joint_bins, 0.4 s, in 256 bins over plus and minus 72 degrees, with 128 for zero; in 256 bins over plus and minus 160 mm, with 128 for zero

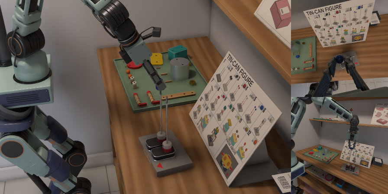R joints 46 19 -6 95 31 55 -76, 459 -360 288, 45 6 -89, 14 -99 0, 28. Torso joints 345. Base. Camera 222 -1551 1012, 14 83 -54, 98 -18 -4

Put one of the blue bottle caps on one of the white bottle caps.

128 129 128 129 129 127 127 0 128 128 128 128
